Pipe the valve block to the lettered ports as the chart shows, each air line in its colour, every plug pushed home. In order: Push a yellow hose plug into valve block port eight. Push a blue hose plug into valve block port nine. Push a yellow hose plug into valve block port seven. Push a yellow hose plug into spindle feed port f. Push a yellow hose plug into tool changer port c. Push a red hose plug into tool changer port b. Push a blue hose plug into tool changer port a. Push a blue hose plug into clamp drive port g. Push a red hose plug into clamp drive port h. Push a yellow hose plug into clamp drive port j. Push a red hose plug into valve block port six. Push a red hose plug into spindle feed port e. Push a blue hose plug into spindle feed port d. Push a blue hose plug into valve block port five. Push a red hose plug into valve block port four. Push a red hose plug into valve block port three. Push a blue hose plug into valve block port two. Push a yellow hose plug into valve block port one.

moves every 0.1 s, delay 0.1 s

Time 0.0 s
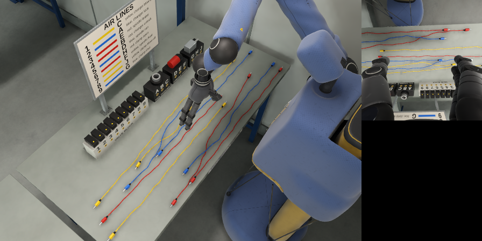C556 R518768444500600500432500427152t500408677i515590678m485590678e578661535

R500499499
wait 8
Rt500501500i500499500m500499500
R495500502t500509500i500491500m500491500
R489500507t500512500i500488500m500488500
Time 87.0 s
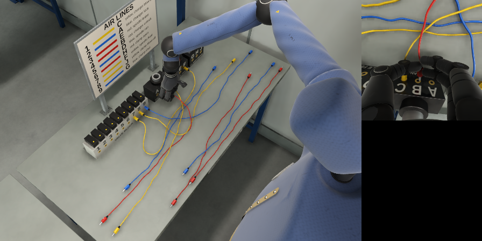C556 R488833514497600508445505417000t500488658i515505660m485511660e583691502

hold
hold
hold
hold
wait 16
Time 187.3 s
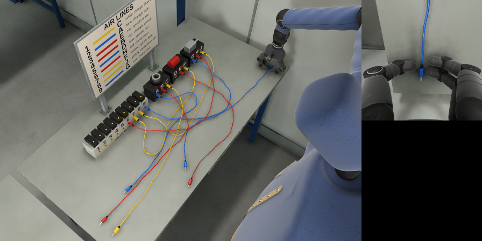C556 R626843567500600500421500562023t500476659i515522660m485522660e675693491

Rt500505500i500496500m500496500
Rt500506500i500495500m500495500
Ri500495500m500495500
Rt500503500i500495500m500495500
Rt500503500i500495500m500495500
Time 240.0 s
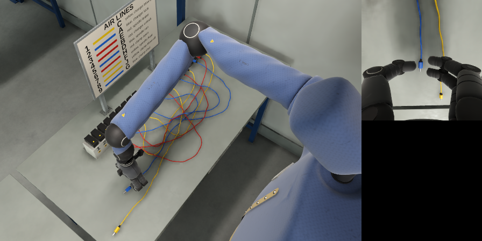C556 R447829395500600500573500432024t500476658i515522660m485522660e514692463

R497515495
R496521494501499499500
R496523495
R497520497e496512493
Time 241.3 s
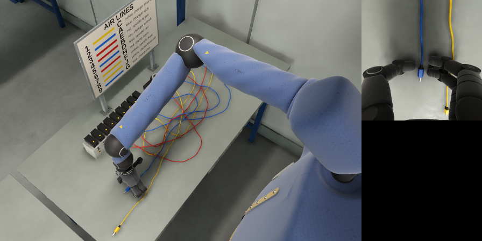C556 R446843393500600500574500432022t500477658i515522660m485521660e511701458

Ri500495500m500495500
Rt500503500i500495500m500495500
Rt500502500i500495500m500495500
Rt500503500i500495500m500495500
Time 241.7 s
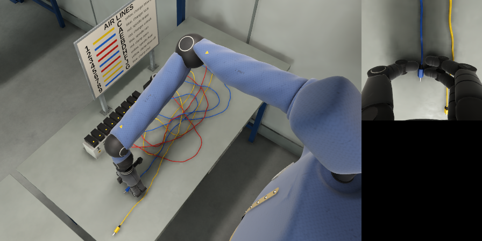C556 R446843393500600500574500432010t500483658i515515660m485515660e511701458

Rt500503500i500495500m500495500
Rt500504500i500495500m500495500
Rt500499500i500495500m500500499
Ri500495500m500500499
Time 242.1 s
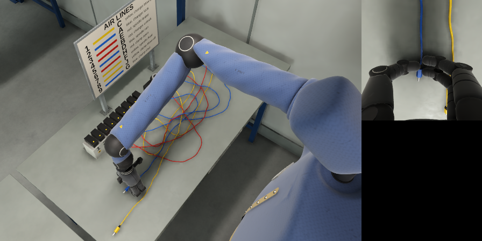C556 R446843393500600500574500432003t500485659i515510660m485512661e511701458

Ri500495500
Rt500501500i500498500
Rt500503499i500499499m500498499
Rt500504499
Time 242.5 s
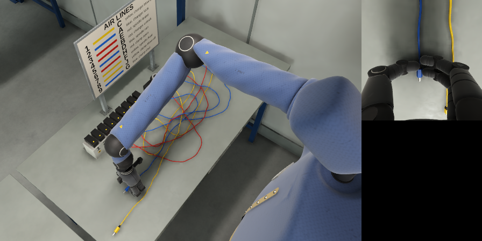C556 R446843393500600500574500432002t500484659i515506660m485512660e511701458

R500497499
R501493499i500499499m500498499
R502488500
R502483501500501500500m500498500
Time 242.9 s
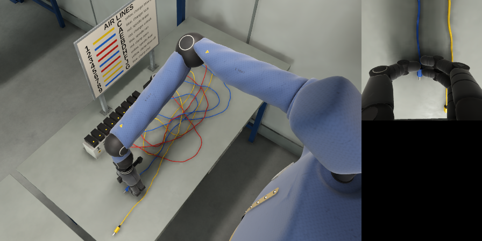C556 R446841394500600500574500432000t500486659i515506660m485511660e511700459

R502479502500504500500
R503475503500508501500t500502499
R502474504499513501500m500498499
R501475506499517501500i500498499
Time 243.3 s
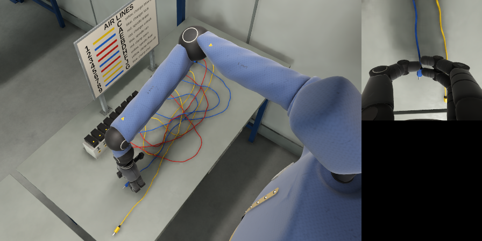C556 R447831395499600500565501424000t500486659i515506660m485511660e515695463

R499477511500521501500t500503499m500497499e510492511
R495478516500525502500t500503498e513492513
R492481520500526502500t500504498i500497499e514498513
R490487523500526502500m500496498e512500511
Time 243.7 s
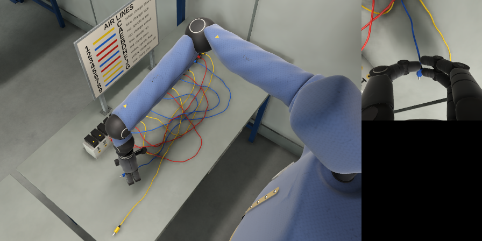C556 R445821403496600501534502406000t500486658i515506660m485510660e520692469

R488493525500526503500t500505498
R486496526501527503500i500496498
R485500525502527502500t500505497m500496498
R484503524502527502500m500495498
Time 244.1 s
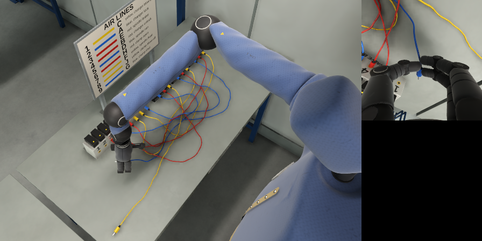C556 R439820414493600504494503400000t500487659i515505660m485510660e523694472

R483506523502527503500
R483510522502526502500e495511494
R482513519502523502500
R480515516502519502500
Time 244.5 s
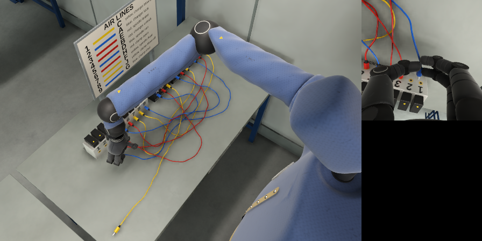C556 R431825425493599509456505410000t500487658i515505660m485510660e522699469

R482516513502512501500
R485515511502505501500
R489511507501501501500
R494506504
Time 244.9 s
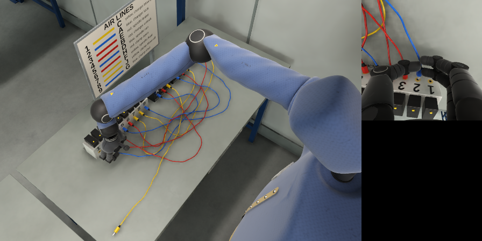C556 R424832430493599511446506416000t500487658i515505660m485510660e519704465

R497503501
hold
R500499499
hold
hold
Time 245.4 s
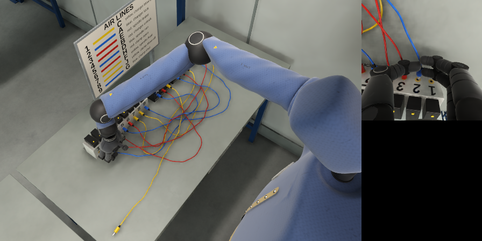C556 R424833431493599511446506416000t500487658i515505660m485510660e518705465

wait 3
R498501500501502501500
R496503501502504502500
R496503501501503502500
R497502501
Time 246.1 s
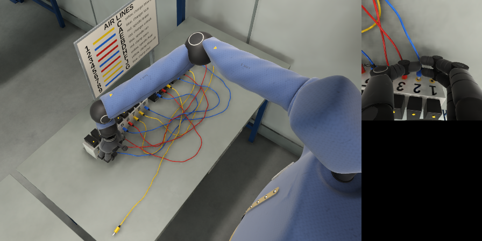C556 R422834432491599513443506418000t500487658i515505660m485510660e518706465

R497501502
R497501501
R496500502
R496498502
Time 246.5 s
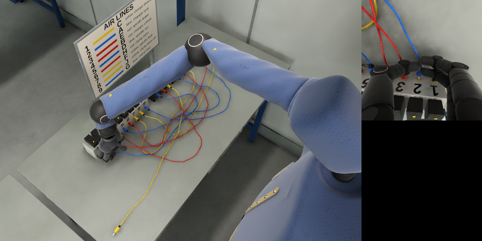C556 R421835433491599513443505418000t500487658i515505660m485510660e518707464

hold
hold
hold
R495498502t500507496i500494497m500493496
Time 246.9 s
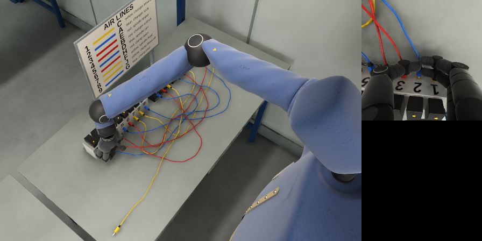C556 R420835433491599513443505418000t500487658i515505660m485510660e518706464

R492497505t500509495i500493496m500492495
R491497506
R490497506
R490497507t500509495i500493496
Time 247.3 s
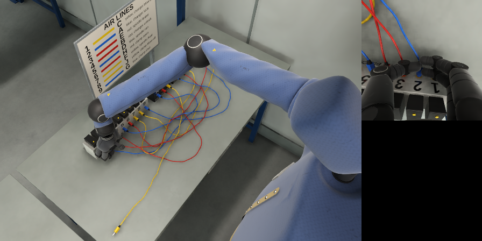C556 R419835435491599513443505418000t500488658i515504659m485510660e517707463

R491498505
hold
R492497505
R495497503
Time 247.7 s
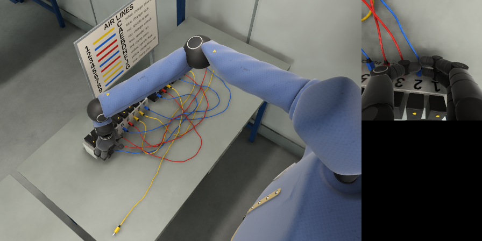C556 R418835435491599513443506418000t500487658i515504659m485510660e516707462

R498497500
R500497499
R501497498e499497500
R501497497
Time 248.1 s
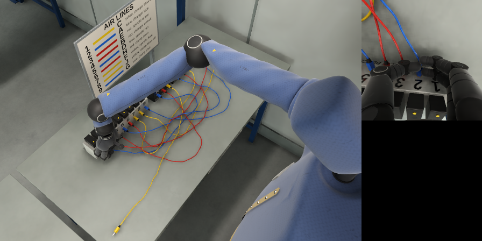C556 R418835435491599513443505418000t500488658i515504659m485510660e517707463

Rm500491495
hold
R501498498t500509495
hold
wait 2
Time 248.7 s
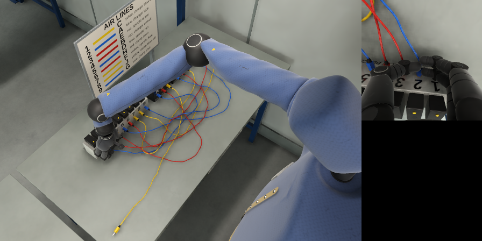C556 R419835435491599513443505418000t500488658i515504660m485510661e517706463

Rt500504497i500499498m500496497
Rt500495500i500510500m500505499
Rt500489502i500517500m500511499
Rt500489501i500517501m500512500
Rt500493500i500510501
hold
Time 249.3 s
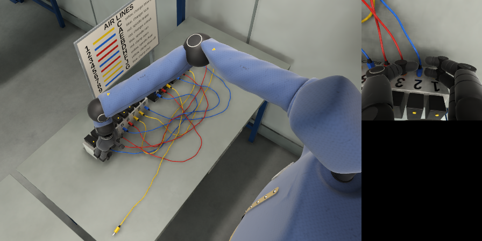C556 R419834435491599513443505418020t500478659i515520660m485520660e517706463

Rm500501500
hold
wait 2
R501499498
R501498498
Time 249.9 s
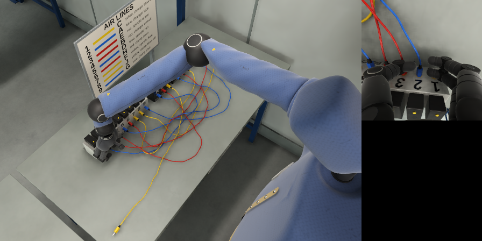C556 R419835435491599513443505418024t500476659i515522660m485522660e517706463

R504494496
R507488493
R513482488500499500500
R518478483500496500500
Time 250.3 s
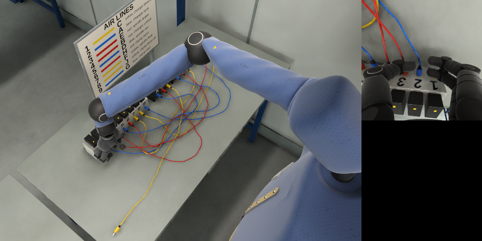C556 R422830432490599513443505418024t500476659i515522660m485522660e519703466

R519477475500489499500
R518478466499483498500
R515483460498477497500e495486498
R512489457498473497500
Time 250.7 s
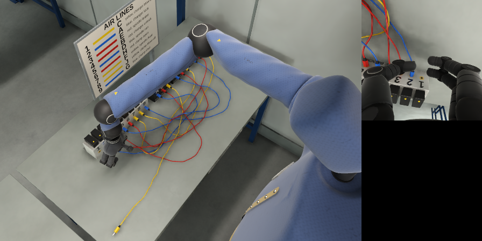C556 R430822418489599509465505407024t500476659i515522660m485522660e520697468

R510492456499472497500
R509494455499472497500
R507495455499472497500
R506497454499472497500
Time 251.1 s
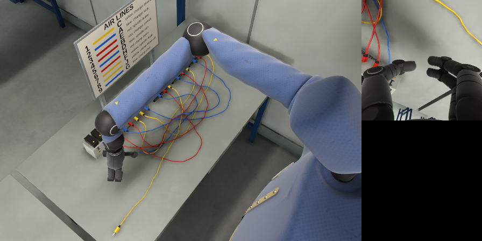C556 R433819399490599503507504400024t500476659i515522660m485522660e515694464

R505498454499472497500e480493480
R505499455500472497500
R505499455500472497500
R505500454500472497500
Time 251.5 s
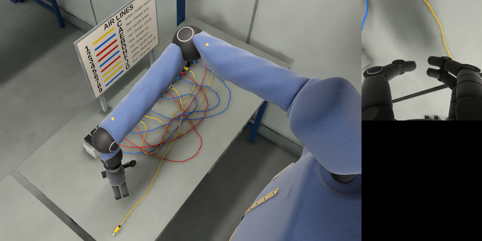C556 R435819382494600500543503410024t500476659i515522660m485522660e508691457

R505502454501472497500
R505504454501473497500
R505507455501477497500
R505510460501483498500
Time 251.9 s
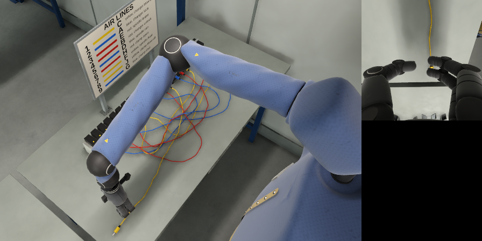C556 R437821363499600500576501435024t500476659i515522660m485522660e498690443

R504513470500489499500e487506477
R502515481500495500500e492509484
R501513491
R501509497
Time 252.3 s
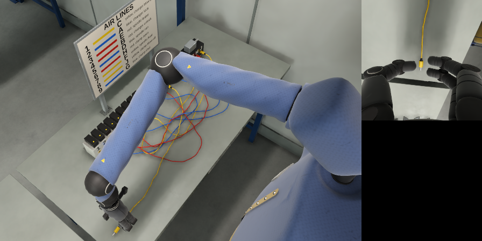C556 R438828351500600500584500447024t500476659i515522660m485522660e491693431

hold
R501500500
hold
hold
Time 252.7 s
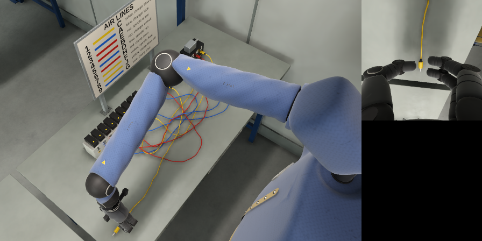C556 R438829351500600500584500446024t500476659i515522660m485522660e491694431

hold
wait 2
R499506498
R497515496500499500500
R497521494
